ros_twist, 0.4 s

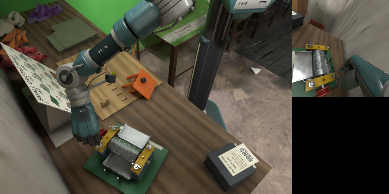R 499 -585 960, -2 0 -100, 98 20 -2, 6, tips 15 31 124, 16 61 125, 6 44 74, -10 41 65, -21 39 59. Base. Camera 837 -440 1556, -64 4 -77, 8 100 -2

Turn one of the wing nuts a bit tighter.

twist: {linear: {x: 0.008, y: -0.002, z: -0.028}, angular: {x: 0.02, y: -0.04, z: 0.16}}
gripper: {position: 0.007}
thumb: {thumb_x: 0.001, thumb_y: 0.002, thumb_z: 0.002}
index: {index_x: 0.001, index_y: 0.000, index_z: 0.000}
middle: {middle_x: 0.000, middle_y: -0.001, middle_z: 0.003}
ring: {ring_x: 0.000, ring_y: 0.001, ring_z: 0.002}
little: {little_x: -0.001, little_y: -0.002, little_z: 0.003}
cmd_vel: {linear: {x: 0.000, y: 0.000}, angular: {z: 0.000}}
